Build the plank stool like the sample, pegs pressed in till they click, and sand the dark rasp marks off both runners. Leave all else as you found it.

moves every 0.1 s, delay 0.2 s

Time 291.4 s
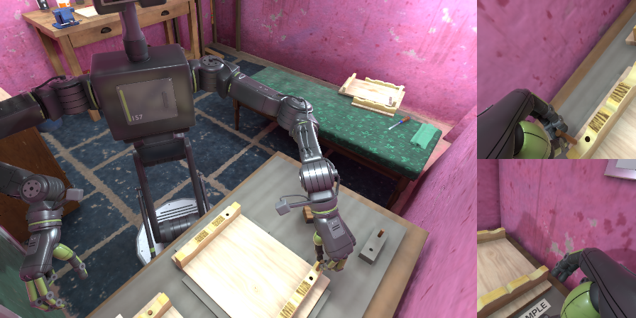C544 R407651311541586471480478405055t515511624i523582625m507582626r490540566l478539560e320604375 L545661328500600500455500589002t514463624i524445626m506448624r490458559l479459553e539619427

Lm500501500
hold
hold
hold
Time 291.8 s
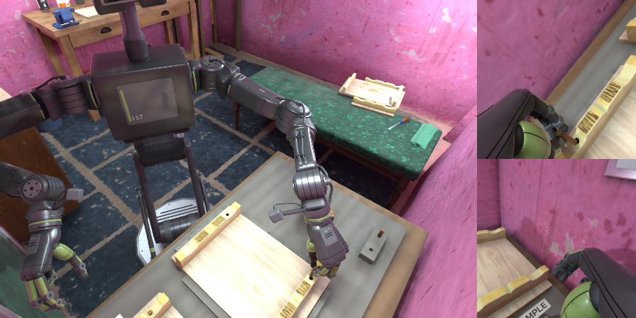C544 R407651311541586471480478405055t515511624i523582625m507582626r490540566l478539560e320604375 L545665327500600500455500589001t514463624i524446626m506448624r490458558l478459552e539621427

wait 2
L501499502
hold
L500499501
hold
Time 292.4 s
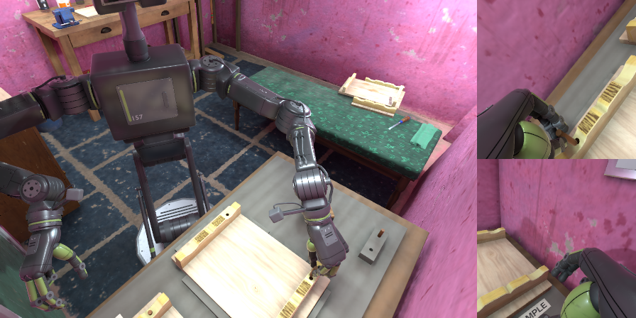C544 R407651311541586471480478405055t515511624i523582625m507582626r490540566l478539560e320604375 L545665327500600500455500589001t514463624i524446626m506449624r490458558l478459552e539621427

hold
L500499501497500499500
L500500502495500499500
L500501503494500499500
L499501502493500500500e505502509
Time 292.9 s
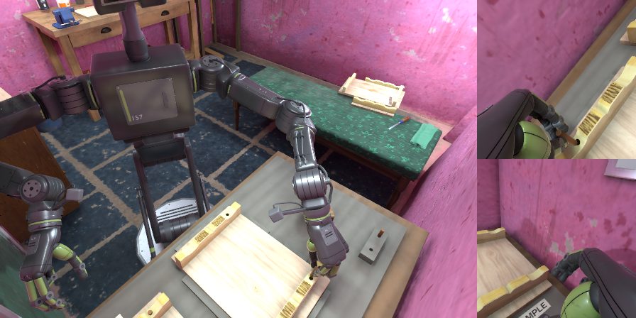C544 R407651311541586471480478405055t515511624i523582625m507582626r490540566l478539560e320604375 L545665327501600497455503589001t514463624i524446626m506449624r490458558l478459552e539621427

L499501501
L500503501t503494499i498507497r500499499
L500506501
L500507501
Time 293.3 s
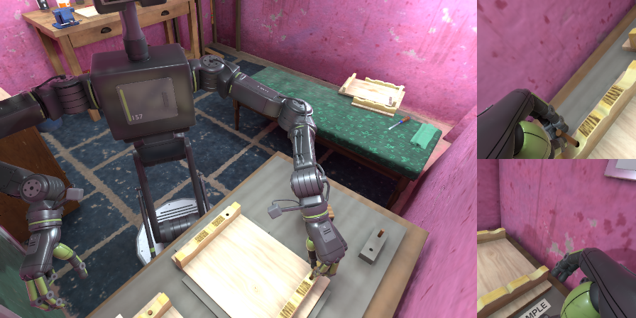C544 R407651311541586471480478405055t515511624i523582625m507582626r490540566l478539560e320604375 L545666327500599490455509589001t515463624i524446626m506449624r490458558l478459552e541622431

L499504501
hold
hold
L500499501
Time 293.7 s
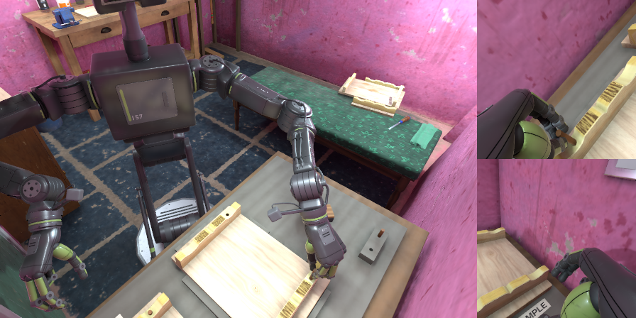C544 R407651311541587471480478405055t515511624i523582625m507582626r490540566l478539560e320604375 L545669327500600490455509589001t515463625i524446626m506449624r490457557l478459552e541623431

L500500501
L500504501
L500509501
L500512501
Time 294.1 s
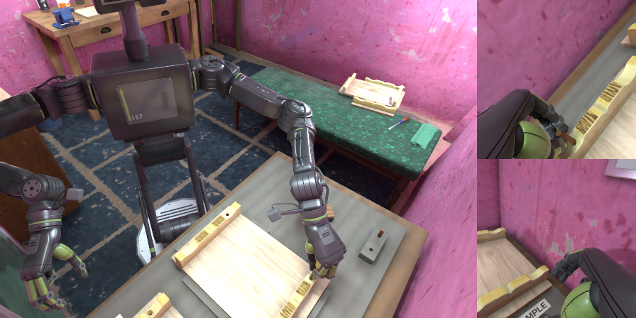C544 R407651311541586471480478405055t515511624i523582625m507582626r490540566l478539560e320604375 L545669327500600490455509589001t515463625i524446626m506449624r490457557l478459552e541623431

L500512501
L500507501
hold
hold
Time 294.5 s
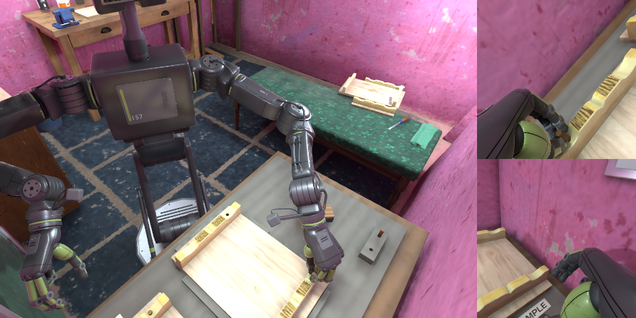C544 R407651311541586471480478405055t515511624i523582625m507582626r490540566l478539560e320604375 L545674327500600490455509589001t515463625i524446626m506449624r490457557l478459552e541625431

L500498501t503495498i498505498
Lt501498500i499502500
L500497501t500501500i500499500m500499500
L500496501t500503500i500497499m500496500
L501489500t500505500i500495500m500494500
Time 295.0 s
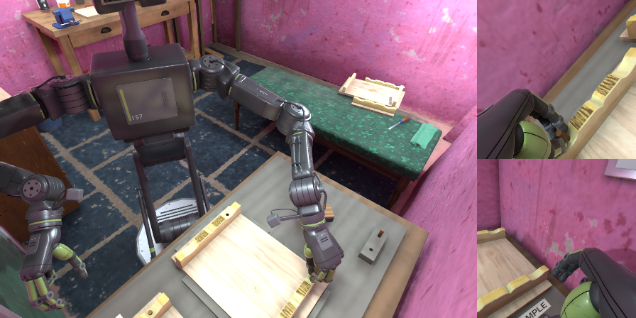C544 R407651311541586471480478405055t515511624i523582625m507582626r490540566l478539560e320604375 L545674327500600490455509589002t515464625i524445626m506449624r490457557l478459552e541625431

L501484498502500499500t500510500i500488500m500488501r500500502l500501503
L504487491506500499500t500506500i500491500r501503504l500501504
L506496486509500500500t501502500i500495500r500503504l500501502
L504503490506500500500r500500502l500500502
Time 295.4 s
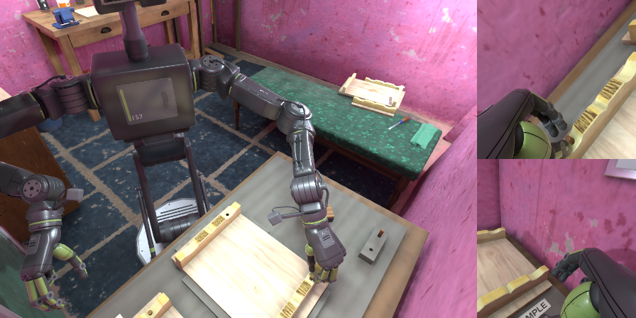C544 R407651311541586471480478405055t515511624i523582625m507582626r490540566l478539560e320604375 L546670327501600491455508589015t514470625i524439626m507441624r490457558l478459553e540624430

L501508497i500501500m500499500r500500502
L501510502r500501503l501500502
L500509503r500501503
L500508502l500500502
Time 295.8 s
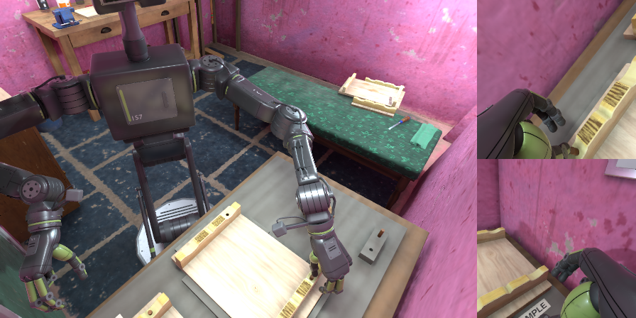C544 R407651311541587471480478405055t515511624i523582625m507582626r490540566l478539560e320604375 L547672323501600500455501589022t515472625i524434626m507435625r490460562l478460556e535623422

L500510501r500500502l500500502
L500513501r500499501
L500515501t499501500
Ll501501501
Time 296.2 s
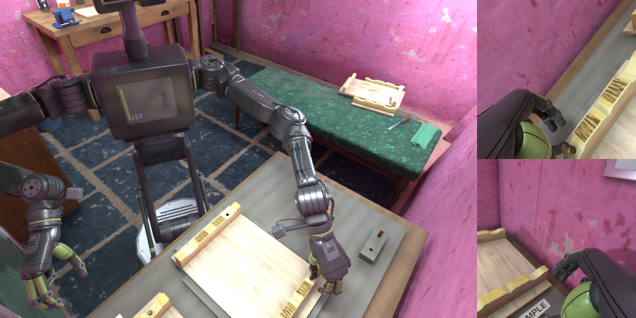C544 R407651311541586471480478405055t515511624i523582625m507582626r490540566l478539560e320604375 L547674323501600499455502589021t515471624i524435626m507435625r490460566l478460559e534624422

hold
hold
L501515502t501501500
L502517503
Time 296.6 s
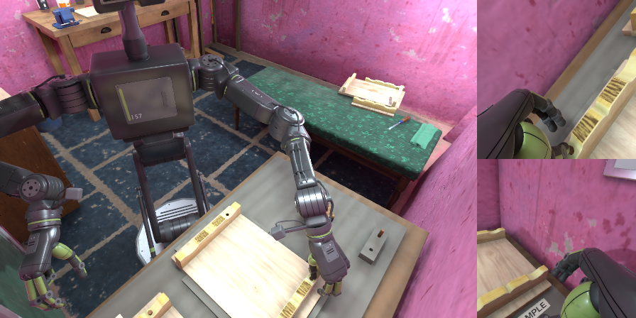C544 R407651311541586471480478405055t515511624i523582625m507582626r490540566l478539560e321604374 L547674322501600499455501589022t514471624i524435626m507435625r490460566l479461560e534624422

hold
L502517503t502501501
hold
Lt502501502
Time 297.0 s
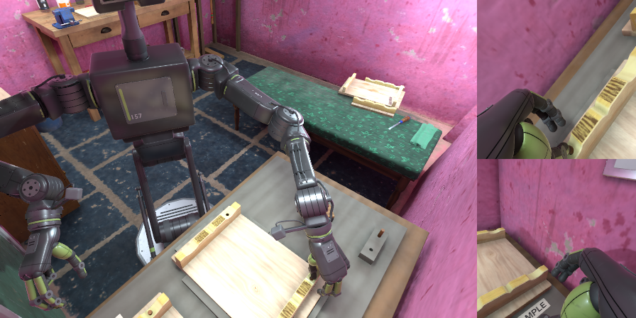C544 R407651311541586471480478405055t515511624i523582625m507582626r490540566l478539560e321604374 L547675323501600499455502589022t514471623i524435626m507435625r490460566l479461560e534624421

L501515502t502509502i500493499m500493500
L501505502t502514502i500490500m500490500
L503493504t502516501
L514486511500499499500t501514501e511490512
L525481520499497499500t500504500
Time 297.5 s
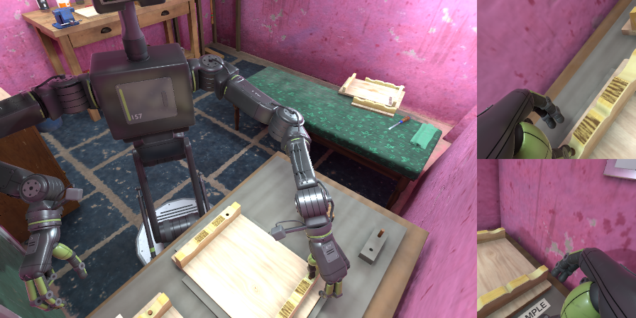C544 R407651311541586471480478405055t515511624i523582625m507582626r490540566l478539560e321604374 L547675323501600500455500589037t516478625i524427626m507427625r490460566l479461560e534624421

L536486530499495500500t499497499
L542492533499495501500t499495499
L546497534500495501500t499496499
L545498533500495501500t499498500
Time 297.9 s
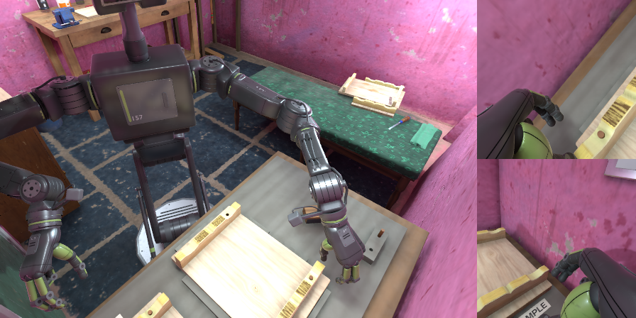C544 R407651311541586471480478405055t515511624i523582625m507582626r490540566l478539560e320604375 L562669333501600500450501586044t516484624i524425626m507425625r490460566l479461560e542621431

L545498533500494500500
L545497533500494500500
L544497533500495500500
L544497533500495500500e506494511
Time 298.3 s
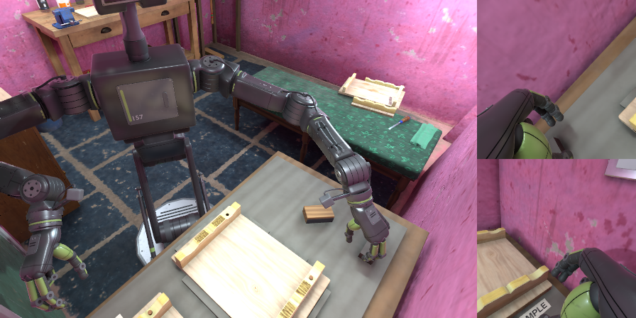C544 R407651311541587471480478405055t515511624i523582625m507582626r490540566l478539560e320604375 L580669345501600500444501583042t515482624i524425626m507425625r490460566l479461560e546621439

L541498531500495500500
L536497527500495500500
L527498520500497500500
L519498515500498500500
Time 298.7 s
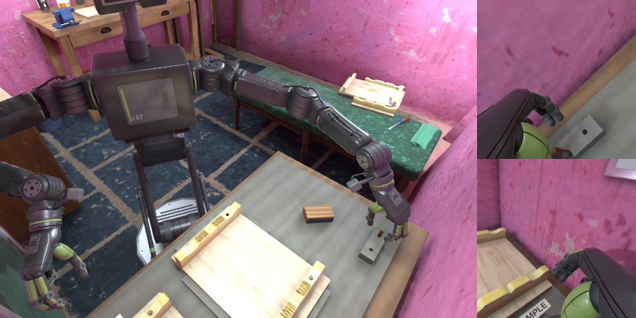C544 R407651311541586471480478405055t515511624i523582625m507582626r490540566l478539560e320604375 L599668358500600500438500578042t515482624i524425626m507425625r490460566l479461560e549619445

L509498508
hold
L498498501
hold
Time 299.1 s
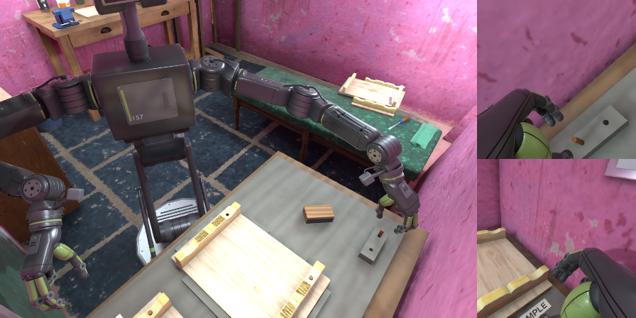C544 R407651311541587471480478405055t515511624i523582625m507582626r490540566l478539560e320604375 L606668363500600500435500576042t515482624i524425626m507425625r490460566l479461560e549618446

hold
hold
hold
L498498500
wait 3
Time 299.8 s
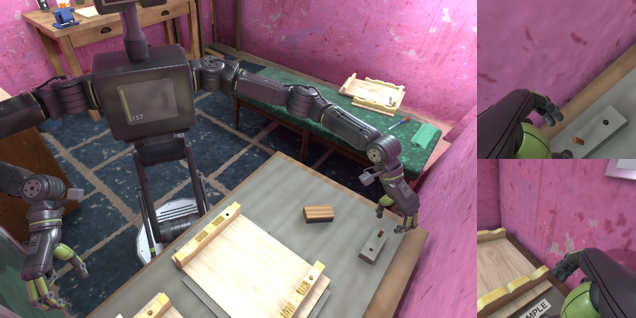C544 R407651311541587471480478405055t515511624i523582625m507582626r490540566l478539560e320604375 L606668363500600500435500576042t515482624i524425626m507425625r490460566l479461560e549618446

L498508501t500495500i500507500m500505500
L498518502
L499520502t500495500i500507499m500505500
L499517501499499500500t500496500i500507499m500505500
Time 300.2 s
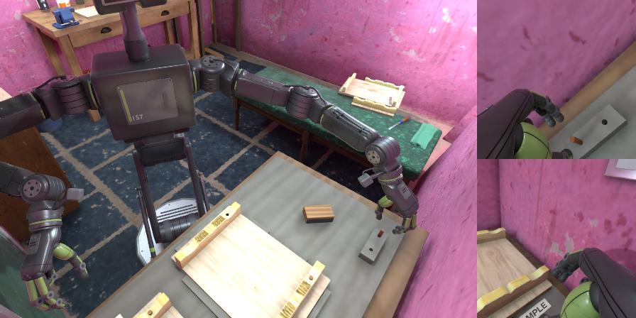C544 R407651311541586471480478405055t515511624i523582625m507582626r490540566l478539560e320604375 L605670363500600500436500576037t515479624i524429626m507428625r490460566l479461560e549619446

L498515500t500496500m500505500
L498513500t500496500i500504500m500505500
L499507501t500495500i500504500m500505500
L499501501t500495500i500504500m500505500
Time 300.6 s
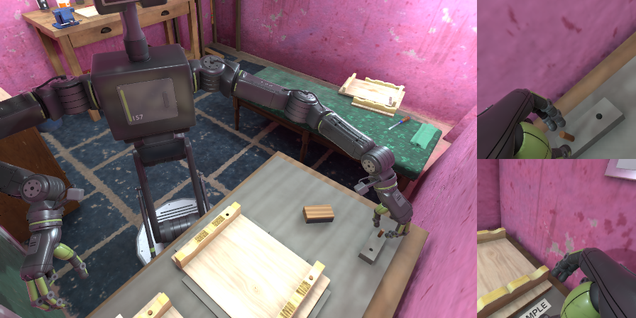C544 R407651311541587471480478405055t515511624i523582625m507582626r490540566l478539560e320604375 L605678363500600500435500576024t515474624i524437625m507434625r490460566l479461560e548622445

Lt500495500i499504500m500505500
Lt500495500i499504500m500505500
Lt500495500i500504500m500505500
Lt500495500i500504500m500505500
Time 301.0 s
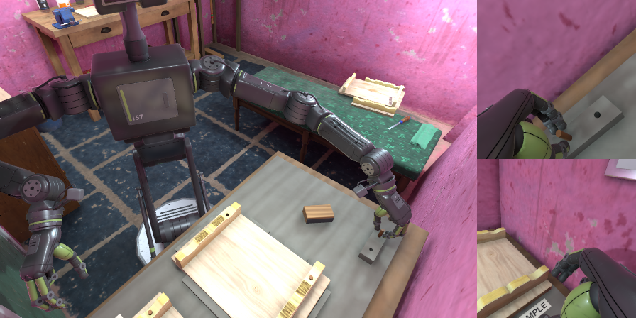C544 R407651311541587471480478405055t515511624i523582625m507582626r490540566l478539560e320604375 L605680363500600500435500576011t515468625i523442625m507441625r490460566l479461560e548623445

Lt500495500i500504500m500505500
Lt500500499i500499500m500505500
Lt500496498i499502499m500501499l500500499
Lt501492497i499504498m499501498r500500497l500500497
